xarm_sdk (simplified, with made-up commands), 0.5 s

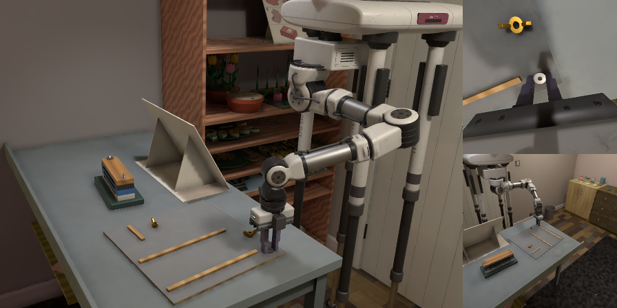R 539 276 20, 0 0 -100, -100 1 0, 23. Base. Camera 1135 1133 677, -45 -82 -35, -88 47 3
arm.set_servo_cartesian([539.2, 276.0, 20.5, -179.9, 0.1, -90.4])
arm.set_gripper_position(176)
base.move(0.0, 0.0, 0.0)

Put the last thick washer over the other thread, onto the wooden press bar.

arm.set_servo_cartesian([556.6, 248.2, 78.5, -179.8, 0.1, -90.4])
arm.set_gripper_position(113)
base.move(-0.1, 0.2, 0.0)
